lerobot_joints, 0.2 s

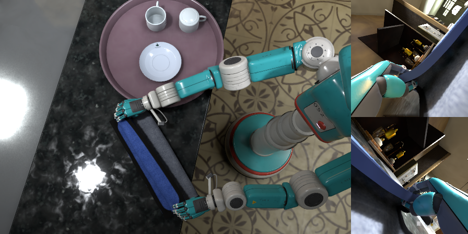R joints 70 26 -32 26 28 -9 11, 584 -310 1041, 68 -15 -72, 71 -15 69, 1, tips 11 28 80, 14 39 83, 3 39 83, -8 33 80, -18 35 72. L joints 68 4 -53 46 -6 -20 54, 573 -2 1043, 68 -20 -70, -68 19 -71, 1, tips 10 -29 81, 14 -40 83, 2 -40 83, -8 -33 80, -19 -34 72. Torso joints 416. Camera 544 -55 1995, -11 -18 -98, -85 52 0
{"right_j1.pos": 70.5, "right_j2.pos": 25.8, "right_j3.pos": -31.8, "right_j4.pos": 26.4, "right_j5.pos": 27.6, "right_j6.pos": -8.7, "right_j7.pos": 11.4, "right_grip.pos": 2, "right_thumb_x.pos": 10.5, "right_thumb_y.pos": 27.7, "right_thumb_z.pos": 80.3, "right_index_x.pos": 13.8, "right_index_y.pos": 39.0, "right_index_z.pos": 82.7, "right_middle_x.pos": 3.0, "right_middle_y.pos": 38.8, "right_middle_z.pos": 82.6, "right_ring_x.pos": -8.3, "right_ring_y.pos": 32.7, "right_ring_z.pos": 80.3, "right_little_x.pos": -18.3, "right_little_y.pos": 34.8, "right_little_z.pos": 72.0, "left_j1.pos": 67.7, "left_j2.pos": 3.6, "left_j3.pos": -52.7, "left_j4.pos": 46.3, "left_j5.pos": -5.8, "left_j6.pos": -20.1, "left_j7.pos": 53.8, "left_grip.pos": 2, "left_thumb_x.pos": 9.8, "left_thumb_y.pos": -29.0, "left_thumb_z.pos": 80.7, "left_index_x.pos": 14.1, "left_index_y.pos": -40.4, "left_index_z.pos": 83.3, "left_middle_x.pos": 2.0, "left_middle_y.pos": -39.6, "left_middle_z.pos": 83.2, "left_ring_x.pos": -8.0, "left_ring_y.pos": -32.8, "left_ring_z.pos": 80.4, "left_little_x.pos": -18.7, "left_little_y.pos": -34.0, "left_little_z.pos": 72.3, "t1.pos": 416.3}

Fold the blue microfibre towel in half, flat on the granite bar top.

{"right_j1.pos": 66.0, "right_j2.pos": 29.9, "right_j3.pos": -26.2, "right_j4.pos": 44.0, "right_j5.pos": 20.3, "right_j6.pos": -24.9, "right_j7.pos": 17.4, "right_grip.pos": 0, "right_thumb_x.pos": 11.4, "right_thumb_y.pos": 36.5, "right_thumb_z.pos": 76.7, "right_index_x.pos": 13.2, "right_index_y.pos": 30.6, "right_index_z.pos": 79.6, "right_middle_x.pos": 3.2, "right_middle_y.pos": 34.7, "right_middle_z.pos": 80.6, "right_ring_x.pos": -8.3, "right_ring_y.pos": 32.7, "right_ring_z.pos": 80.2, "right_little_x.pos": -18.2, "right_little_y.pos": 35.4, "right_little_z.pos": 72.0, "left_j1.pos": 69.8, "left_j2.pos": 8.1, "left_j3.pos": -56.7, "left_j4.pos": 55.5, "left_j5.pos": 3.5, "left_j6.pos": -27.1, "left_j7.pos": 50.3, "left_grip.pos": 0, "left_thumb_x.pos": 11.1, "left_thumb_y.pos": -37.9, "left_thumb_z.pos": 76.7, "left_index_x.pos": 13.3, "left_index_y.pos": -30.9, "left_index_z.pos": 79.9, "left_middle_x.pos": 2.6, "left_middle_y.pos": -34.1, "left_middle_z.pos": 80.6, "left_ring_x.pos": -8.0, "left_ring_y.pos": -32.7, "left_ring_z.pos": 80.4, "left_little_x.pos": -18.7, "left_little_y.pos": -34.0, "left_little_z.pos": 72.3, "t1.pos": 416.3}
